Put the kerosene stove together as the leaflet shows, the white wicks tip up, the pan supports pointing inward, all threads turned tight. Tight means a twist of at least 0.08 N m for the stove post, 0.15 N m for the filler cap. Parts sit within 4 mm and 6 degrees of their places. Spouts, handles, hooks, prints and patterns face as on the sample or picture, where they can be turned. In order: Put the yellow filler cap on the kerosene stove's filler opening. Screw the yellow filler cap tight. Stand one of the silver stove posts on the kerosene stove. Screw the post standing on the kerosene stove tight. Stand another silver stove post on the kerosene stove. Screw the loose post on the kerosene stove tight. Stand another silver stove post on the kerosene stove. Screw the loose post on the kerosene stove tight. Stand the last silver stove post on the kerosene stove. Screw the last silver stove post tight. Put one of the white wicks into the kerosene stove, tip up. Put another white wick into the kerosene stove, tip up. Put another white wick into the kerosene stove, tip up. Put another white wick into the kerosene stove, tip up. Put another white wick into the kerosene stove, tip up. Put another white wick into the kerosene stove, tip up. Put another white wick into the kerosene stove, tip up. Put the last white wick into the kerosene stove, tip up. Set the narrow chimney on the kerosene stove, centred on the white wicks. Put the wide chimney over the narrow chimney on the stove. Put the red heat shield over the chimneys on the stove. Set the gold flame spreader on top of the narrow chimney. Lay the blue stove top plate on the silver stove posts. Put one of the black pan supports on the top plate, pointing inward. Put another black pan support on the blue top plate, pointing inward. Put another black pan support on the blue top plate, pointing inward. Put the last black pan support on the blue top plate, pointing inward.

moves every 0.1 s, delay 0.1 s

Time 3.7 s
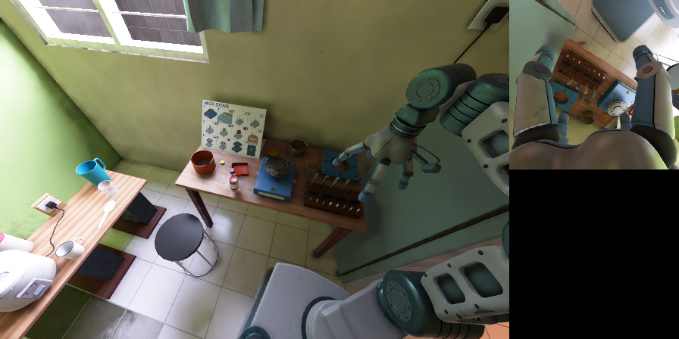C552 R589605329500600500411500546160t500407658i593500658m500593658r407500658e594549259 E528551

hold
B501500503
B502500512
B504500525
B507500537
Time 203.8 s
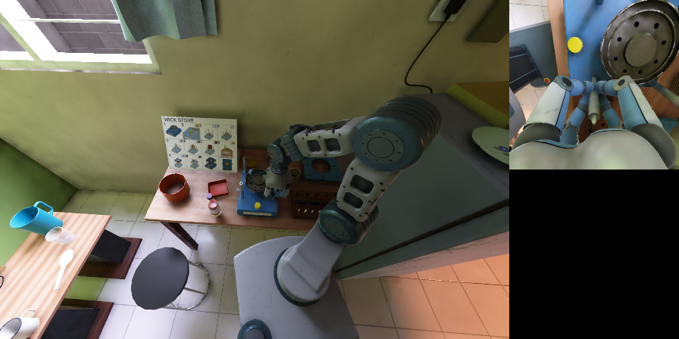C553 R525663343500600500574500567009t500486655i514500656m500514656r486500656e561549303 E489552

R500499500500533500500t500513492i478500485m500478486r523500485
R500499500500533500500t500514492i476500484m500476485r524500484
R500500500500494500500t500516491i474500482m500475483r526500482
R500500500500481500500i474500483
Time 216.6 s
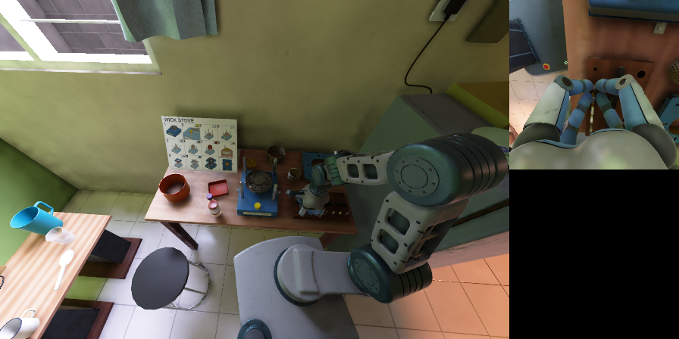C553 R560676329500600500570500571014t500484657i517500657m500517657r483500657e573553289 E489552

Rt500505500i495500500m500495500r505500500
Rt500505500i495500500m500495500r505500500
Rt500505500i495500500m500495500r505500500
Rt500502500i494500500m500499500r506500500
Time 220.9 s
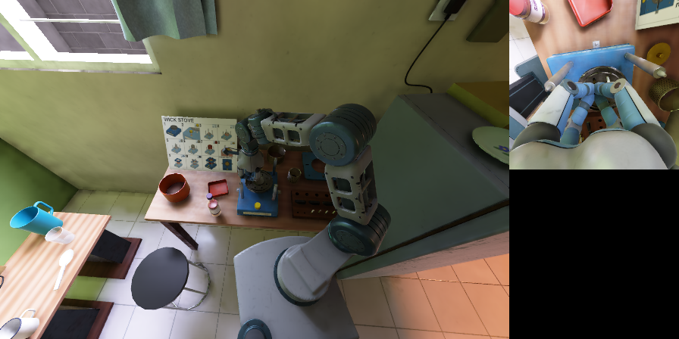C553 R499657358500600500583500556000t500492657i510500657m500510658r491500657e547559314 E489552

R500513500i478502486m501476485r521502487e496508502
R500514500i478502486m501476485r521502487
R500513500i478502486m501476485r521502487
R500513500i478502486m501476485r521502487
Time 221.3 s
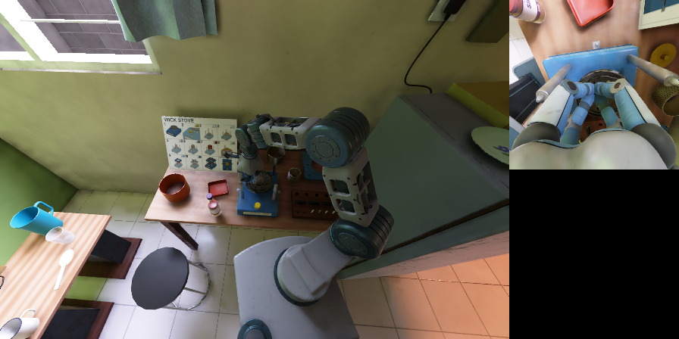C553 R499662358500600500583500556000t500492657i510500657m500510658r491500657e545561315 E489552

R500513500i478502486m501476485r521502487
R500511500i478502486m501476485r521502487
Ri478502486m501476485r521502487
Ri478502486m501476485r521502487
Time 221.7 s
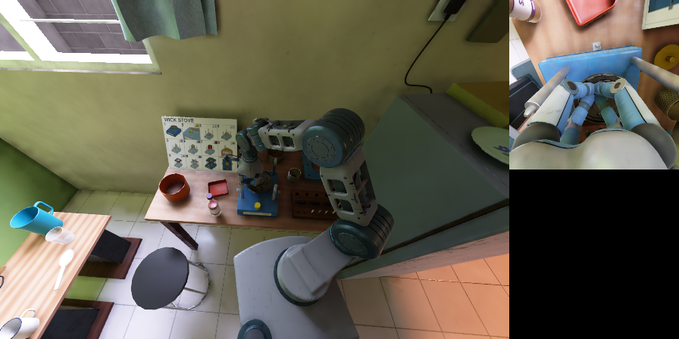C553 R499666358500600500583500556000t500492657i510500657m500510657r491500657e544563316 E489552

Ri478502486m501476485r521502487
Ri478502486m501476485r521502487
Rt500510495i483502490m501482489r516502490
Rt500503498i494501497m500494497r506501497
R501501500t500499500i501500500m500501500r499500500
R500500500t500497500i503500500m500503500r497500500
R500498500t500495500i505500500m500506500r495500500
R501489500t500488500i511500499m500512500r489500499
R502479500t500487500i509500500m500512500r491500500
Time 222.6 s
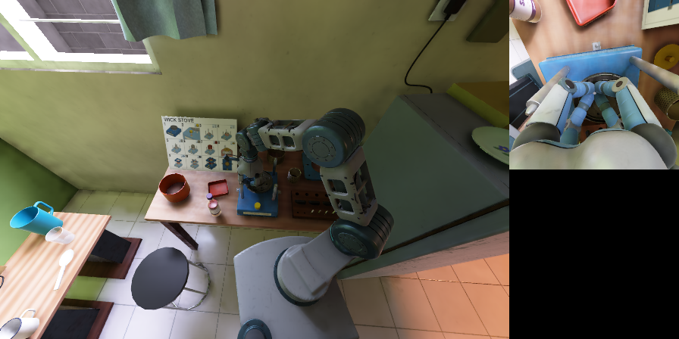C553 R499665358500600500583500556007t500488657i514500657m500514657r487500658e544562316 E489552

R506470500t500493500i505500500m500506500r494500500
R512466500m500501500
R523469499t500501501
R535478499499499500500
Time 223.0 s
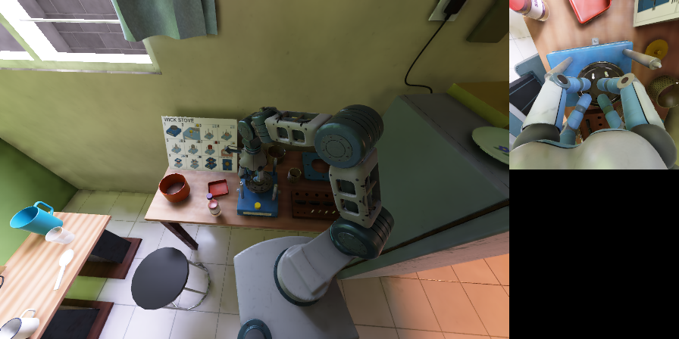C553 R503652358500600501583500556024t500479657i520500657m500522657r479500657e549558312 E489552

R545490499m500499500
R552499498500499500500
R554504494500499499500
R553506490500498499500
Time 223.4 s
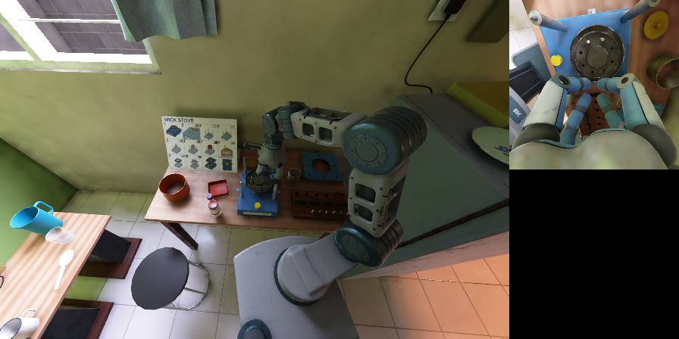C553 R522649358499600500582500557023t500479658i520500657m500521657r479500657e560554305 E489552

R551506485
R550506479
R547506473500499500500
R543506468
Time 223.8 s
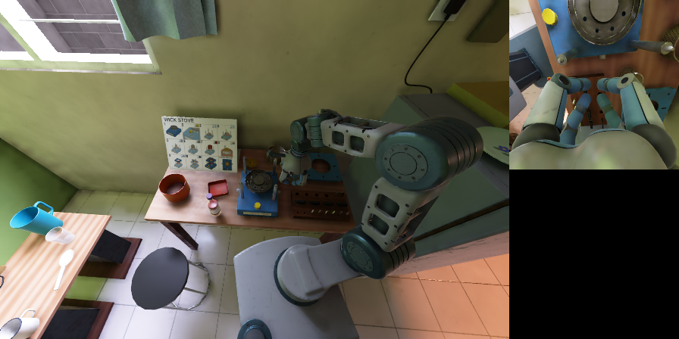C553 R544651350500600501581500559022t500479658i520500657m500521657r479500657e570551295 E489552

R540508465499499499500
R537511464499499499500
R532520468
R526528473500499500500e501502487
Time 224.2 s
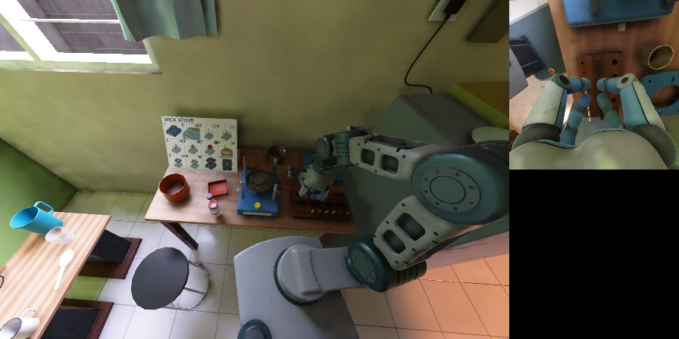C553 R561656336500600500580500560022t500479658i520500657m500521657r479500657e577549280 E489552

R517534482
R510534489
R504528496
R502518498500499500500
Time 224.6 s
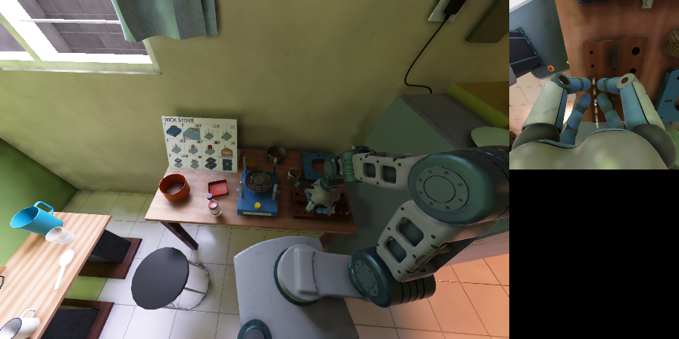C553 R567670329500600500580500561022t500479658i520500657m500521657r479500657e576551280 E489552

R500508499
hold
hold
hold
R500505500t500506500i495500500m500496500r505500500
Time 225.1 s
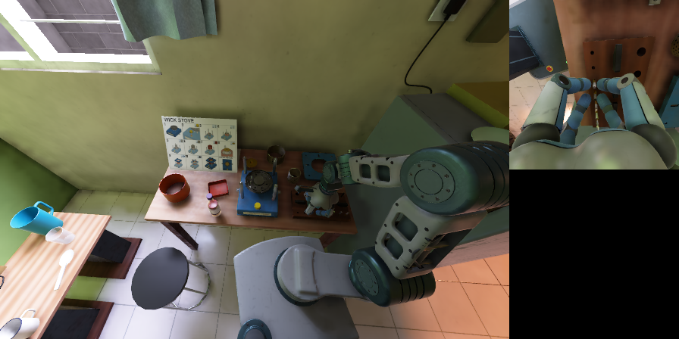C553 R567673329500600500579500561022t500479658i520500657m500521657r479500657e576552284 E489552

R500510501
R500511501t500506500m500495500r505500500
R500509500t500506500i495500500m500495500r505500500
R500505500t500506500i495500500m500495500r505500500
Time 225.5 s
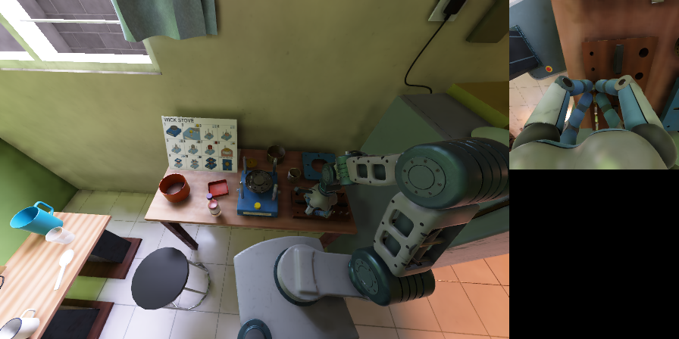C553 R567676329500600500579500561013t500485658i516500657m500517657r483500657e575553287 E489552

Rt500506500i495500500m500495500r505500500
R500500500t500506499i495500500m500495500r505500500
Ri494500500m500495500r506500500
Rt500502498i493500499m500500499r507500499
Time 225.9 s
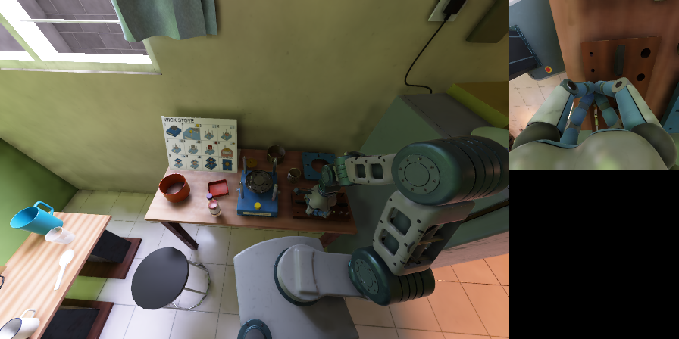C553 R567677329500600500579500561004t500490659i513500658m500513658r487500658e575553288 E489552

Rt500505498i494500497m500493497r506500497
R500499500t500511494i486500491m500485491r514500491
R500497500t500516491i479500485m500477486r521500485
R500491500t500516491i477500485m500476485r522500485
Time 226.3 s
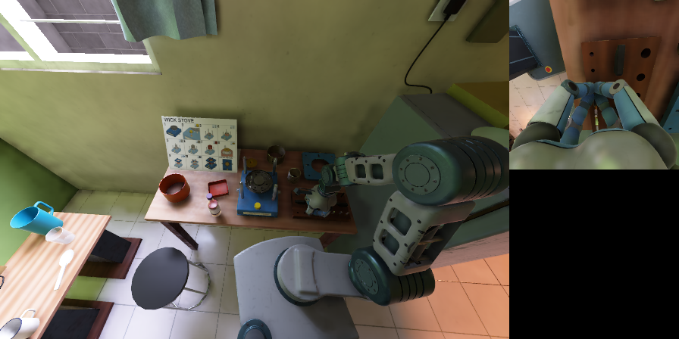C553 R567677329500600500579500561001t500492658i510500658m500512658r490500658e575553288 E489552

R499484500t500515491i478500486m500476485
R496475502500498500500m500477485
R492469506500495500500
R481467514500492500500
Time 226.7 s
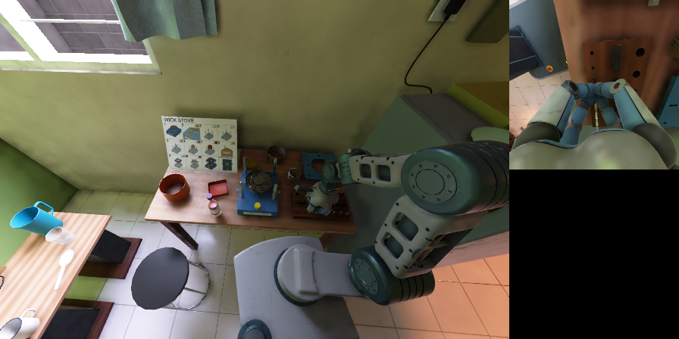C553 R567671329500600500578500562000t500493657i509500657m500512658r491500657e576551283 E489552

R470469521499489499500
R462473526499488499500
R459477529500487500500
R457481529500487500500
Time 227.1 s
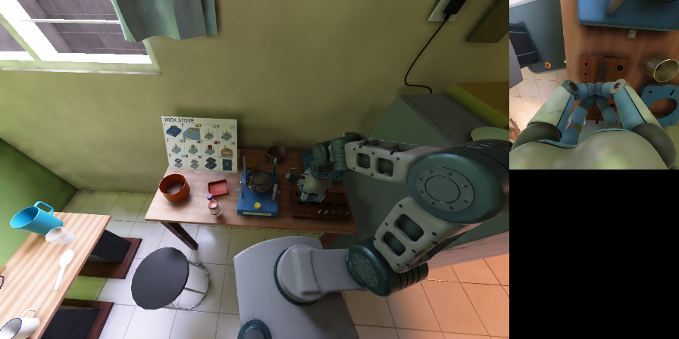C553 R556657337500600500569500573000t500493657i509500657m500512658r491500657e575550282 E489552

R456483530500487500500
R456485531500487500500
R456486531500487501500
R456487530500488501500e478509531
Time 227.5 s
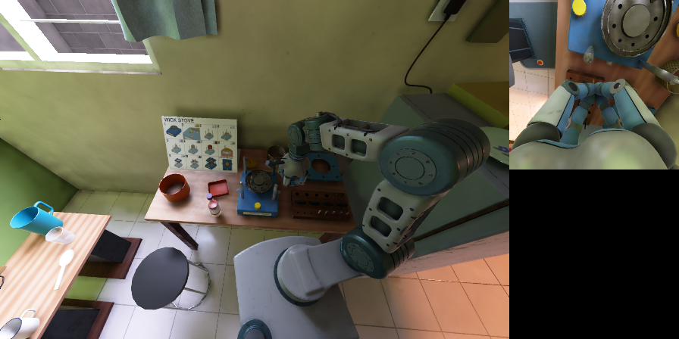C553 R537650349501600500553500585000t500493657i509500657m500512658r491500657e569551294 E489552

R455489530500488500500i479501486m500476485r521501487e475512531
R455492530500487500500t500514492i479501486r521501487
R456496531501487500500i479501486r521501487
R463503526501489500500i479501486r521501487
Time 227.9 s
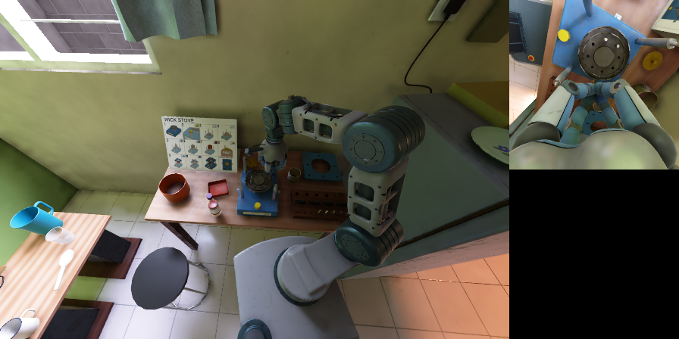C553 R518645362500600499537501593000t500493657i509500657m500511658r491500657e558555308 E489552

R472510519501492501500i479502486r521502487
R483514512500494501500i479502486r521502487
R493513506500496500500i479502486r521502487
R498510501i479502486r521502487
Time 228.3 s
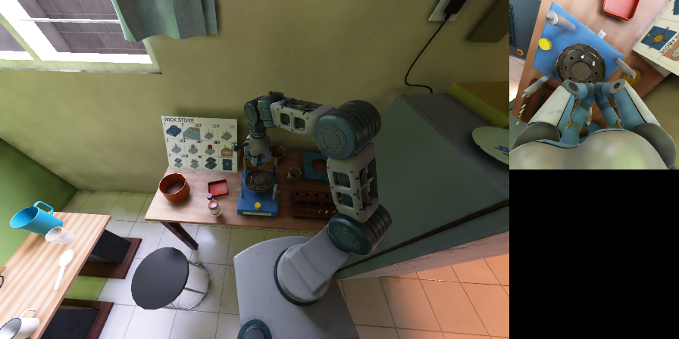C553 R506648371500600499524501597000t500493657i509500657m500511658r491500657e549559318 E489552

R500506500i479502486r521502487
Ri479502486r521502487
R501501500i479502486r521502487
Ri479502486r521502487
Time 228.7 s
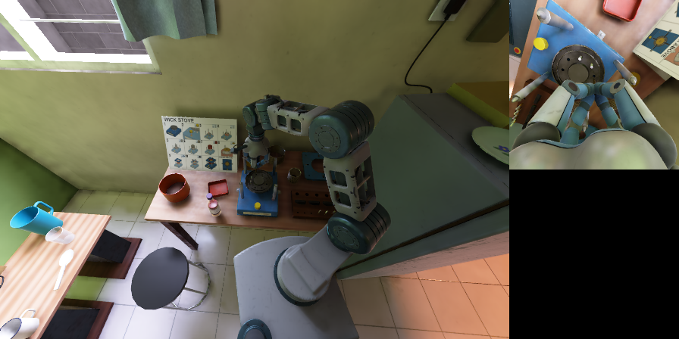C553 R505651371501600500523500597000t500493657i509500657m500511658r491500657e548560320 E489552

Ri479502486r521502487
Ri479502486r521502486
Ri479502486m500476484r521502486
Ri479502486r521502486
R499502500i479503486r521503487
R499506500i479503486r521503487
R499510500i479503486r521503487
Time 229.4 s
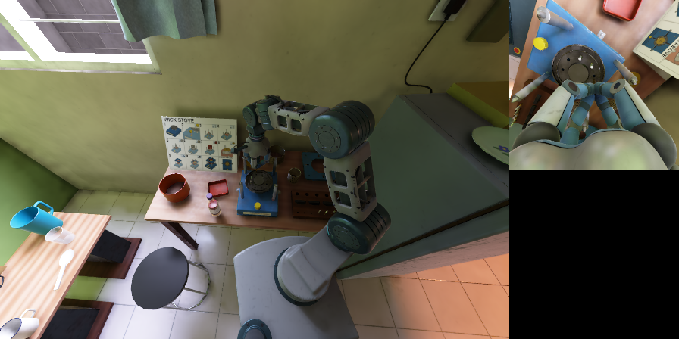C553 R505651371500600500523500597000t500493657i509500657m500511657r491500657e548560320 E489552

R500511500i479503486r521503486
R500511499i479503486r521503486
R500511500i479503486r521503487
R500512500t500513492i479503486r521503487
